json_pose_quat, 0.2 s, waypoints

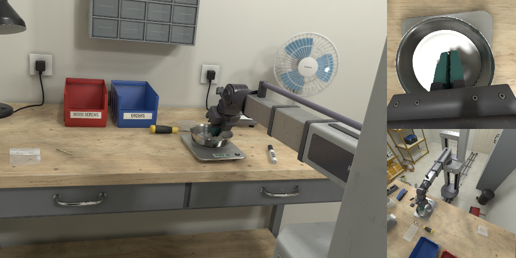R 770 118 62, 53 10 -84, 19 -98 0, 3. Base. Camera -409 556 498, 90 -28 -33, -25 -96 11
{"arm": {"position": [0.770, 0.118, 0.062], "rotation": [0.027, -0.956, -0.089, -0.279], "gripper": 0.003}, "base": [0.000, 0.000, 0.000]}

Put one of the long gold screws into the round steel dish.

{"arm": {"position": [0.769, 0.119, 0.058], "rotation": [0.023, -0.960, -0.090, -0.263], "gripper": 0.000}}
